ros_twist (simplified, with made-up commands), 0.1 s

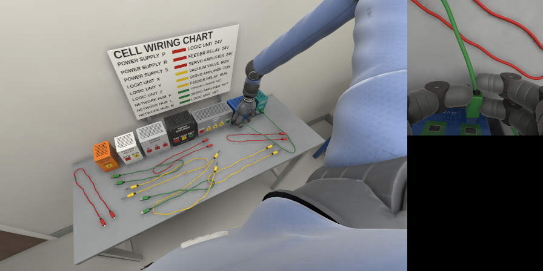R 654 -555 47, -6 4 -100, -7 100 5, 4, tips 0 -14 157, 15 9 160, -15 15 160. Base. Head -26 52. Camera 125 -41 828, 56 -27 -79, -44 -90 0

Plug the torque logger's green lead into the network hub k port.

twist: {linear: {x: 0.016, y: 0.002, z: -0.008}, angular: {x: 0.26, y: -0.07, z: 0.03}}
gripper: {position: 0.000}
thumb: {thumb_x: 0.000, thumb_y: 0.000, thumb_z: 0.000}
index: {index_x: 0.000, index_y: 0.000, index_z: 0.000}
middle: {middle_x: 0.000, middle_y: 0.000, middle_z: 0.000}
cmd_vel: {linear: {x: 0.000, y: 0.000}, angular: {z: 0.00}}
head: {pan: 0.00, tilt: 0.00}
